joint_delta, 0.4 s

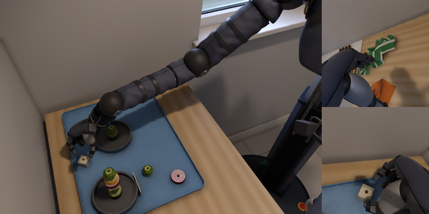R joints 33 27 -2 54 4 -53 60, 661 -514 917, 27 15 -95, 48 -88 0, 27, tips 15 17 124, 15 76 126, 6 43 74, -10 40 66, -22 39 59. L joints 59 24 -54 105 32 -99 56, 574 80 1146, 0 0 -100, -100 0 0, 96, tips 15 12 123, 21 -106 124, 4 -106 125, -13 -107 122, -28 -104 102. Torso joints 854. Base. Camera 836 -7 1642, -51 -45 -73, -67 74 0

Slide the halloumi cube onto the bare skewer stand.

R513489495457484529511494t500504501i500495500m500500500r500500500l500500500 B500500500
